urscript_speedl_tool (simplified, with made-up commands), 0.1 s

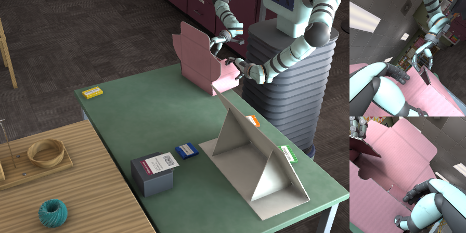R 168 1031 1904, -43 78 -45, -65 -62 -44, 32, tips 13 20 104, 18 62 105, 4 68 105. L 260 1013 1725, -40 77 49, 45 63 -63, 66, tips 13 0 104, 18 -79 105, 4 -79 105. Base. Camera 1901, 0 59 81, 100 0 0

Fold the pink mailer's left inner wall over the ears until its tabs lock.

right: speedl(in_tool([0.000, 0.000, 0.000, 0.00, 0.00, 0.00]), a=5)
right: rq_move(201)
right: set_thumb([0.000, 0.000, 0.000])
right: set_index([0.000, 0.000, 0.000])
right: set_middle([0.000, 0.000, 0.000])
left: speedl(in_tool([-0.006, -0.004, 0.040, -0.54, -0.03, 0.06]), a=5)
left: rq_move(77)
left: set_thumb([0.000, -0.094, 0.000])
left: set_index([-0.001, 0.047, 0.000])
left: set_middle([0.000, 0.036, -0.002])
set_base([0.000, 0.000, 0.00])
